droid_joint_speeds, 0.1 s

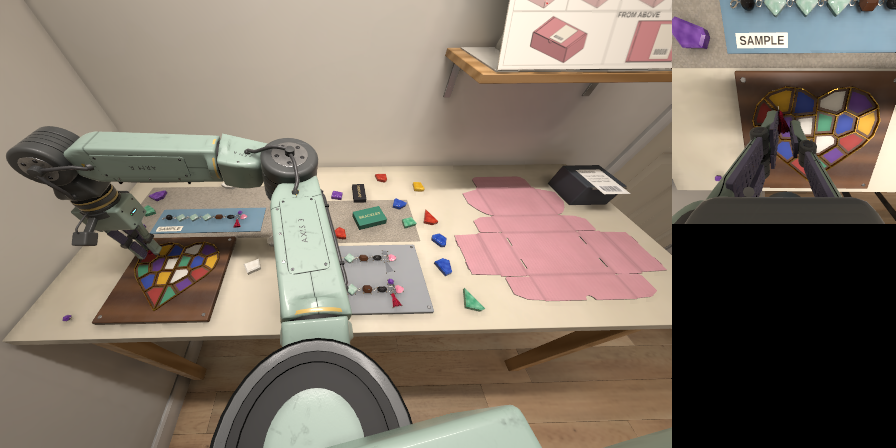R joints 6 98 -82 93 -82 97 -82, 636 354 843, 1 1 -100, -18 -98 -1, 14. Torso joints 564. Base. Head -11 49. Camera 233 -16 1291, 65 -13 -75, -20 -98 0

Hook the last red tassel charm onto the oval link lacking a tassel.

[0.75, -0.03, 0.13, 0.72, 0.09, 0.01, -0.02, 0.89, 0.000, 0.000, 0.000, 0.00, 0.00, 0.00]
